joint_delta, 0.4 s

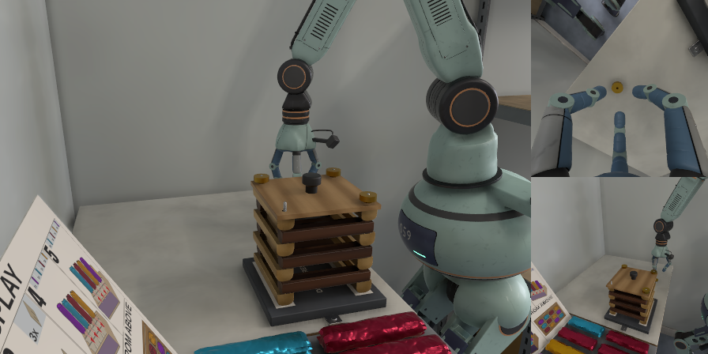R joints 19 10 133 7 29 -39, 300 -108 95, -1 1 -100, 97 24 -1, 44, tips 0 -30 146, 26 15 146, -26 16 147. Torso joints 248. Base. Camera 637 850 444, -25 -92 -31, -96 27 0

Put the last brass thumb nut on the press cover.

R505554505508438327501t500500500i500500500m500500500
